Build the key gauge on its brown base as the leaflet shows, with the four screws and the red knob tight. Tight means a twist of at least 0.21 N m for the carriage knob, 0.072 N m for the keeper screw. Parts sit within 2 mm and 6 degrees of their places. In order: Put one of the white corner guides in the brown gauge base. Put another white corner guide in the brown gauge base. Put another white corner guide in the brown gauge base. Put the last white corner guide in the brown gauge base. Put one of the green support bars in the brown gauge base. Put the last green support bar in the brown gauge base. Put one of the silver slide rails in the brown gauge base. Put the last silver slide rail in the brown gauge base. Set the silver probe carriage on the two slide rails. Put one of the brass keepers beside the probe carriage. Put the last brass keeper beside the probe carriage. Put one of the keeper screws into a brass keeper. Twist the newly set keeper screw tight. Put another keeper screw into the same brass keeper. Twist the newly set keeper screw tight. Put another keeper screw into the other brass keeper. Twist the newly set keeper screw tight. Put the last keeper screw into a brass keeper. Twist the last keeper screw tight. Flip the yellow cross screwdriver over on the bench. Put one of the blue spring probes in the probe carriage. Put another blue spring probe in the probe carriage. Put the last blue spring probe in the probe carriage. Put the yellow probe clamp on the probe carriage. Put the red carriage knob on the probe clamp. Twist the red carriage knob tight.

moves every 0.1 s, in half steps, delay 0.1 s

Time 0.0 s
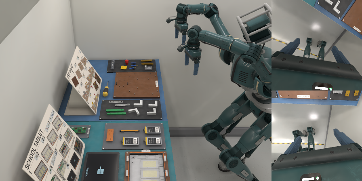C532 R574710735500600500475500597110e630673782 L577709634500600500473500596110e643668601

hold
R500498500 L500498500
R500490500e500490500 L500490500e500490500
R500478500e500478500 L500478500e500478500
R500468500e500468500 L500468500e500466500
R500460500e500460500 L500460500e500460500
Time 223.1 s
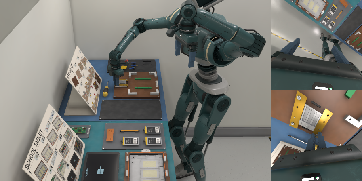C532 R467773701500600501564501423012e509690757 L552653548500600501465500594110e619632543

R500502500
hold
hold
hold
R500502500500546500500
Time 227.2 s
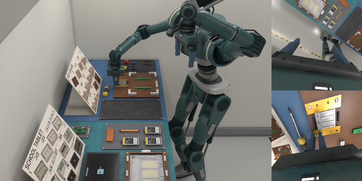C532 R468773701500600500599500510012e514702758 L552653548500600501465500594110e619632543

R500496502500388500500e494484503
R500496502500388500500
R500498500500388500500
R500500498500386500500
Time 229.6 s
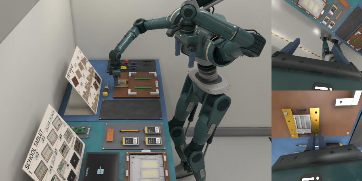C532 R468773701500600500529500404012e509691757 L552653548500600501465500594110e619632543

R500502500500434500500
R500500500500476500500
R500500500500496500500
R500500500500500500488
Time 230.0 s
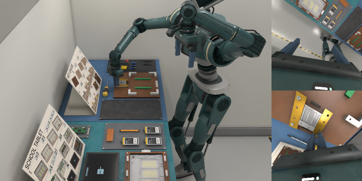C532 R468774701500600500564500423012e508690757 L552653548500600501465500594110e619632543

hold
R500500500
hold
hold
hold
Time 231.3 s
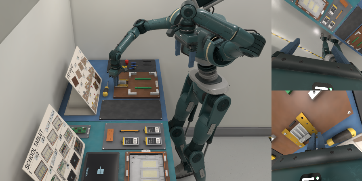C532 R467774701500600500449500414008e509692757 L552653548500600501465500594110e619632543

R500500498500614502500
R500500498500610500500
R500500498500612500500
R500500498500612500500
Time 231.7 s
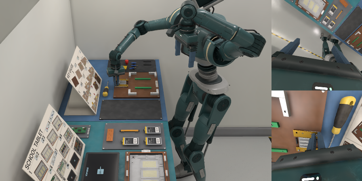C532 R468774702500600501402500479008e510694758 L552653548500600501465500594110e619632543

R500500498498612502500e502504500
R498500498500612502500
R498500498500610500500
R498500498500612500500
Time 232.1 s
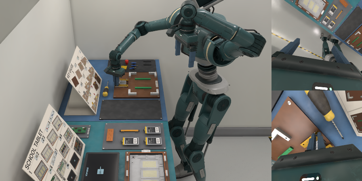C532 R468774702500600501418500557008e511695758 L552653548500600501465500594110e619631543

R498500498500614502500
R498500498500612502500e502506500
R498500498500610502500
R498500500500612502500
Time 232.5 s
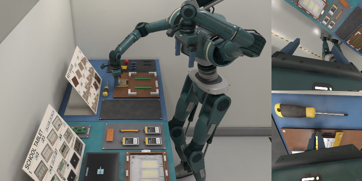C532 R468774701500600501486499599008e512698758 L552653548500600501465500594110e619632543

R498500500500612502500
R498500500500614502500e504508500
R498500500500612502500
R498500500500612502500
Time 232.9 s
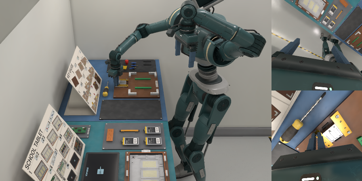C532 R468774701500600500562499578008e513700758 L552653548500600501465500594110e619632543

R498500500500612502500
R498500500500612502500e504508500
R498500500500612502500
R500500500500604502510
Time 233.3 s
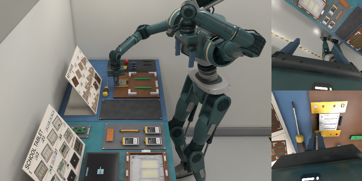C532 R468774701500600500600500509008e514702757 L552653548500600501465500594110e619632543

R500500500500568500504
hold
R500500500500504500500
hold
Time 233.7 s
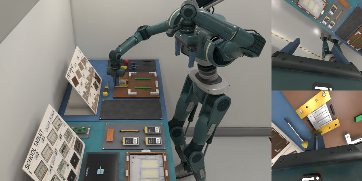C532 R467774701500600500595500469008e515704757 L552653548500600501465500594110e619632543

hold
hold
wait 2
R500498500500454500500
R500496500500410500500e494484503
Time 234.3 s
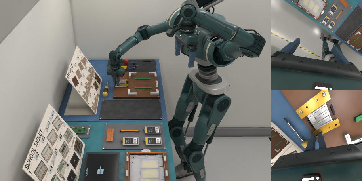C532 R467774701500600500596500472012e515704757 L552653548500600501465500594110e619632543

R500496500500390500500
R500496500500390500500
R500496500500388500500
R500496500500388500500
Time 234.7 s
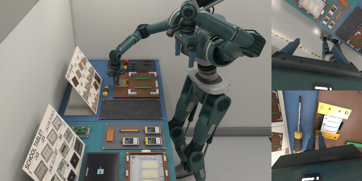C532 R468773701500600500587500549012e514701758 L552653548500600501465500594110e619632543

R500498500500388498500e494484501
R500498500500388498500
R498498500500390500500
R500500500500390500500
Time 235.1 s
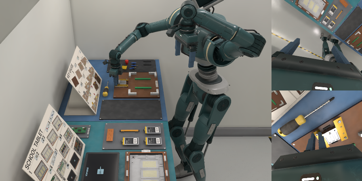C532 R467772701500600500524500597012e512698758 L552653548500600501465500594110e619632543

R500500500500388500500
R500500500500388498500
R500500500500388498500e494486499
R500500500500388500500
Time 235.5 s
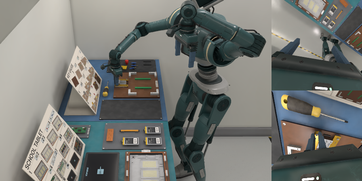C532 R468772701500600500446500584012e512697758 L552653548500600501465500594110e619632543

R500500500500388500500
R500500500500388500500
R500500500500390500500
R500500500500388500500
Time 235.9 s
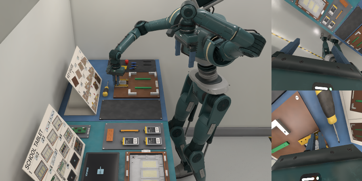C532 R467772701500600500402500518012e511695758 L552653548500600501465500594110e619632543

R500500500500388500500e494488499
R500500500500388500500
R500500500500388500500
R500500500500388500500
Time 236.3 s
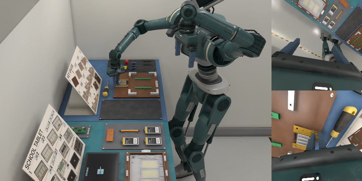C532 R467772701500600500420500441012e510693758 L552653548500600501465500594110e619632543

R500502502500388500500
R500502502500388500500
R500504500500388500500e494488497
R500504498500388500500
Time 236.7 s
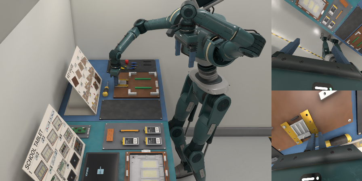C532 R468773701500600500488500401012e510692758 L552653548500600501465500594110e619632543

R500504498500388500500
R500504500500394500500
R500502502500434500500
hold
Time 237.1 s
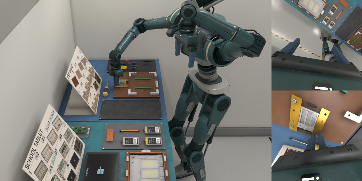C532 R468774701500600500560500420012e509690757 L552653548500600501465500594110e619632543

R500500500500496500500
R500500500500500500488
hold
hold
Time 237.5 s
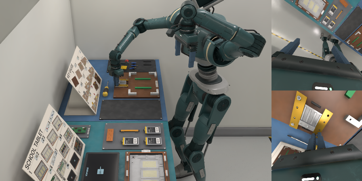C532 R468774701500600500564500423008e509690757 L552653548500600501465500594110e619632543

hold
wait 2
R500502500500546500500
R500502500500590500500
R500502500500610500500e500504498
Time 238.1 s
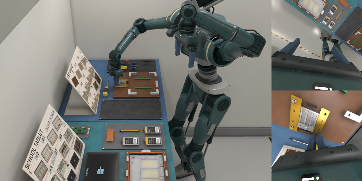C532 R468774701500600500546500411007e509691757 L552653548500600501465500594110e619632543

R500502500500612500500
R500502500500612500500
R500502500500612500500
R500502500500612500500
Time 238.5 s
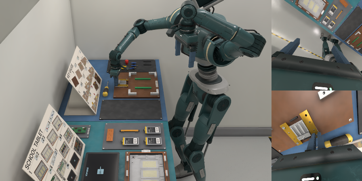C532 R467774701500600500466500406007e509692757 L552653548500600501465500594110e619632543

R500502498500612500500e500504498
R500502498500612500500
R500502498500610500500
R500502498500610500500
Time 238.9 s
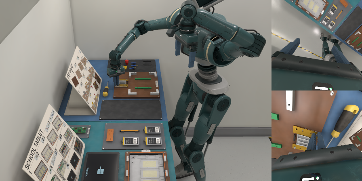C532 R468774701500600500408500460007e510693758 L552653548500600501465500594110e619632543

R500502498500612500500
R500502498500614500500
R498502498500612500500e502504500
R498502498500610502500
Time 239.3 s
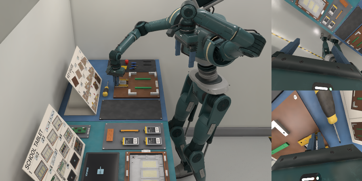C532 R468774701500600500408500540007e511696758 L552653548500600501465500594110e619632543

R498502498500610502500
R498502498500612502500
R498502498500612500500
R498502498500612500500e504506500
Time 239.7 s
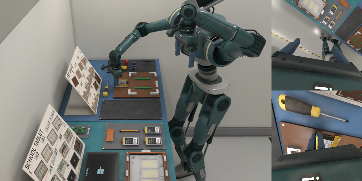C532 R468774701500600501466499594007e512697758 L553653548500600501465500594110e619632543

R498502500500614502500
R498502500500614502500
R498502500500610502500
R498502500500612502500
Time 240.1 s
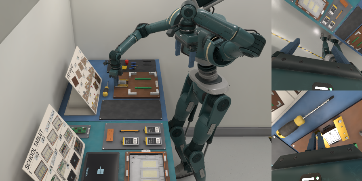C532 R468774701500600500545499589007e513699758 L553653548500600501465500594110e619632543

R498502500500612502500e504506500
R498502500500612502500
R498502500500612502500
R500502500500612502500
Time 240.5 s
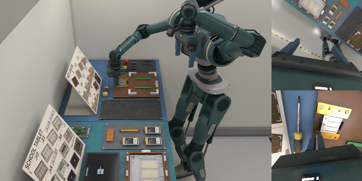C532 R468774701500600500596500528007e514701757 L553653548500600501465500594110e619632543

R500502500500604502510
R500502500500566500505
R500500500500526500500
Re496494502
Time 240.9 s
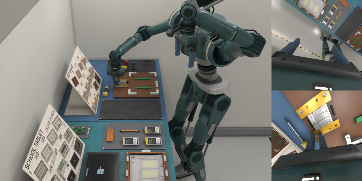C532 R467774701500600500595500468012e515704757 L552653548500600501465500594110e619632543

hold
hold
hold
hold
R500500500500454500500
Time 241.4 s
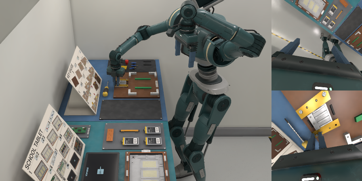C532 R467774701500600500595500468012e515703757 L552653548500600501465500594110e619632543

R500498500500410500500
R500496500500390500500
R498494500500388498500
R500494500500388498500e492482501
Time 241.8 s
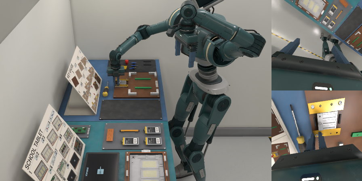C532 R467773701499600500598501520012e514702758 L552653548500600501465500594110e619632543

R500496500500388500500
R500498500500388500500
R500498500500388498500
R500498500500388498500
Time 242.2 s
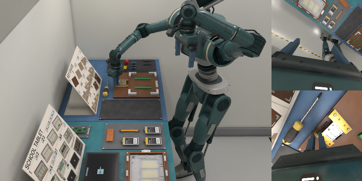C532 R468772701500600500552500585012e513699758 L552653548500600501465500594110e619632543

R500500500500388500500e494486501
R500500500500390500500
R500500500500388500500
R500500500500388498500
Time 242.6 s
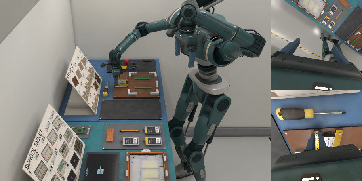C532 R467772701500600500474500597012e512697758 L552653548500600501465500594110e619632543

R500500500500386498500
R500500500500386500500
R500500500500388500500e494486499
R500500500500390500500
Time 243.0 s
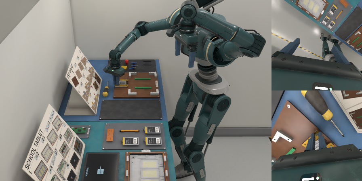C532 R467772701500600500411500546012e511696758 L552653548500600501465500594110e619632543

R500500500500390500500
R500500500500388500500
R500500500500388500500
R500500500500386498500
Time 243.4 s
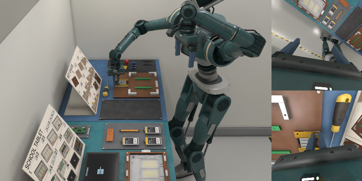C532 R467772701500600500405500468012e510694758 L552653548500600501465500594110e619632543

R500500500500390498500e494488497
R500502500500390500500
R500504500500388500500
R500504500500386500500
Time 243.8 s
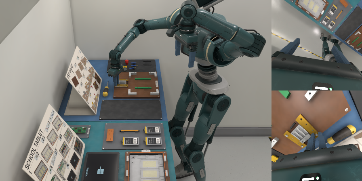C532 R468772701500600500459500409012e509692758 L552653548500600501465500594110e619632543

R498504500500390500500
R500504500500388500500
R500504500500394500500
R500502500500434500500e496494498
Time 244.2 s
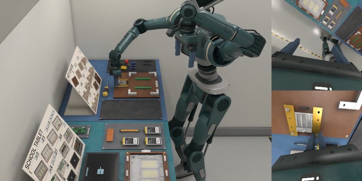C532 R467773701500600500539500408012e509691757 L552653548500600501465500594110e619632543

R500502500500476500500
R500500500
R500500500500500500488
hold
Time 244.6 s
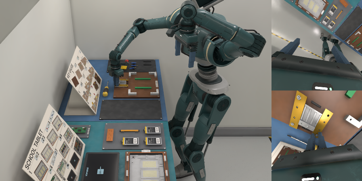C532 R467774701500600500564501423012e509690757 L552653548500600501465500594110e619632543

hold
hold
hold
hold
R500500500500546500500
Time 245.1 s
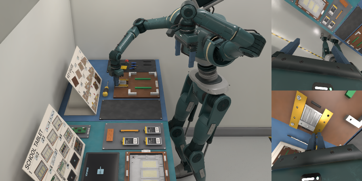C532 R467774701500600500564501423007e509690757 L552653548500600501465500594110e619632543

R500500500500590500500
R500500500500610500500
R500500500500610500500e500500500
R500502500500612500500
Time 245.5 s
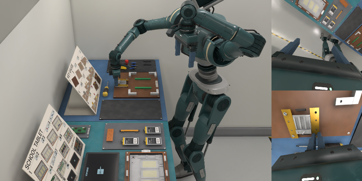C532 R467774701500600500507500400007e509692757 L552653548500600501465500594110e619632543

R500502500500612502500
R500502498500612502500
R500502498500612500500
R500502498500612500500
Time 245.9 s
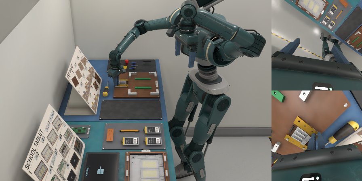C532 R467774702500600501433500426007e510693757 L552653548500600501465500594110e619632543

R500502498500614500500e502506500
R500502498500612500500
R500502498498612502500
R500502498498612502500
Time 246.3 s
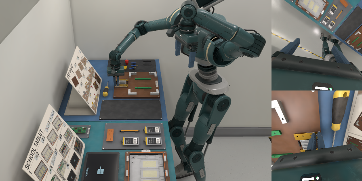C532 R468774702500600501400500499007e510695757 L552653548500600501465500594110e619632543

R498502498500612500500
R498502498500610500500e500502498
R498502498500610502500
R498502498500612502500
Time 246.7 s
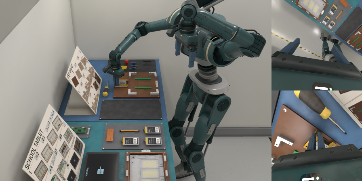C532 R468774702500600501431500572007e511696758 L553653548500600501465500594110e619632543

R498502498500612502500
R498502498498612502500
R498502500498612502500
R498502500500612500500e504506500
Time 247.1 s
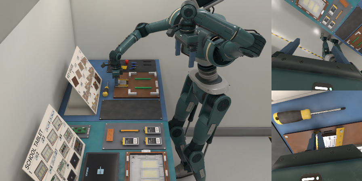C532 R468774701500600500506500600007e512698758 L553653548500600501465500594110e619632543

R498502500500612500500
R498502500500614500500
R498502500500612502500
R498502500500612502500
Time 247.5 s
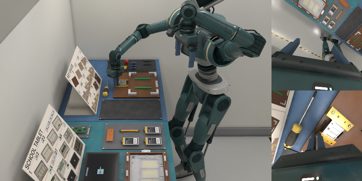C532 R468774701500600500577500564007e513700758 L553653548500600501465500594110e619632543

R498502500500612502500e504508498
R498502500500610500500
R500502500500604500510
R500500500500566500505
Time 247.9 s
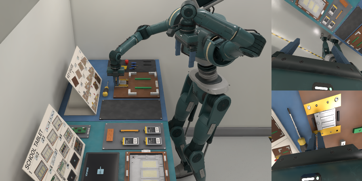C532 R467774701500600500599500488008e515703757 L553653548500600501465500594110e619631543

R500500500500526500500
hold
hold
hold
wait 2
